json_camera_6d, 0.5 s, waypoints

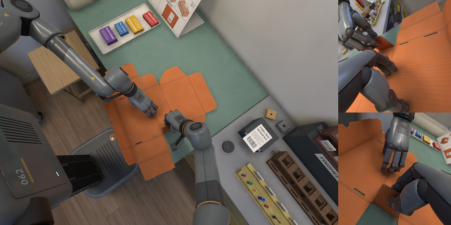R 1 60 765, -18 36 92, -47 -85 24, 0, tips 18 37 123, 24 51 125, 6 51 124, -13 49 121. L -125 -15 814, -4 24 97, -83 -55 10, 69, tips 17 -4 124, 27 -89 125, 6 -91 124, -16 -88 121. Base. Camera 1595, 6 -23 -97
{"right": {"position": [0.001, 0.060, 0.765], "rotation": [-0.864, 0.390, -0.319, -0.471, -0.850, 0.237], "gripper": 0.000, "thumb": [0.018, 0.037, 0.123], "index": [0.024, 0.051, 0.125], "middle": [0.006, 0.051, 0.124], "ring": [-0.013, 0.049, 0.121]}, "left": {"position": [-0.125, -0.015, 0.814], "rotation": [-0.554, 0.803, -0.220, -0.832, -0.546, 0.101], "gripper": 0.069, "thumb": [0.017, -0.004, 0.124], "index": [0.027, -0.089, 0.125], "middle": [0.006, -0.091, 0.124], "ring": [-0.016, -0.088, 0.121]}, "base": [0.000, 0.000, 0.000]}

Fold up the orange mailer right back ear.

{"right": {"position": [0.007, 0.058, 0.769], "rotation": [-0.840, 0.383, -0.385, -0.488, -0.843, 0.227], "gripper": 0.000, "thumb": [0.020, 0.054, 0.117], "index": [0.023, 0.039, 0.119], "middle": [0.006, 0.048, 0.122], "ring": [-0.013, 0.047, 0.120]}, "left": {"position": [-0.120, -0.013, 0.801], "rotation": [-0.555, 0.802, -0.221, -0.832, -0.540, 0.129], "gripper": 0.045, "thumb": [0.017, -0.020, 0.123], "index": [0.026, -0.077, 0.124], "middle": [0.006, -0.080, 0.124], "ring": [-0.015, -0.080, 0.121]}, "base": [0.000, 0.000, 0.000]}
